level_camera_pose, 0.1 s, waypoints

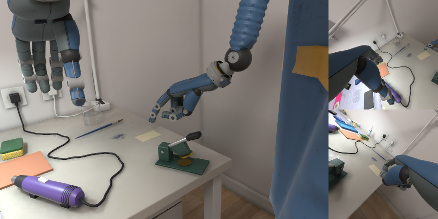R 35 363 853, -19 98 9, -87 -21 44, 0, tips 56 124 151, 50 175 193, 10 64 103, -18 60 95. L -240 134 563, 0 100 0, 62 0 -79, 154, tips 26 17 196, 37 -167 198, 7 -168 200, -22 -169 194. Camera 399, -2 33 94, 100 5 0
R509591463481598509413479544000t500500500i500500500m500500500r500500500 L440533391500600500562500421154t500500500i500500500m500500500r500500500

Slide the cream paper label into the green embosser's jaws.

R507594460482598510413479545000
